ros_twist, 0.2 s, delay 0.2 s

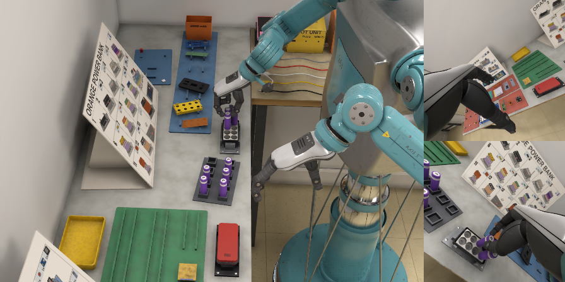R 402 -144 912, -2 0 -100, 98 -19 -2, 8, tips 16 30 124, 16 61 125, 7 45 63. L 393 409 1179, 0 0 -100, -100 0 0, 96, tips 15 12 123, 21 -106 124, 4 -106 125. Base. Camera 664 1145 1997, -12 -73 -67, -99 16 1

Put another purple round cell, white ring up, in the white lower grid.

right_twist: {linear: {x: 0.000, y: 0.002, z: 0.048}, angular: {x: 0.00, y: 0.00, z: 0.00}}
right_gripper: {position: 0.012}
right_thumb: {thumb_x: 0.000, thumb_y: -0.006, thumb_z: 0.000}
right_index: {index_x: 0.000, index_y: 0.005, index_z: 0.000}
right_middle: {middle_x: 0.000, middle_y: 0.000, middle_z: 0.000}
left_twist: {linear: {x: 0.000, y: 0.000, z: 0.000}, angular: {x: 0.00, y: 0.00, z: 0.00}}
left_gripper: {position: 0.096}
left_thumb: {thumb_x: 0.000, thumb_y: 0.000, thumb_z: 0.000}
left_index: {index_x: 0.000, index_y: 0.000, index_z: 0.000}
left_middle: {middle_x: 0.000, middle_y: 0.000, middle_z: 0.000}
cmd_vel: {linear: {x: 0.000, y: 0.000}, angular: {z: 0.00}}
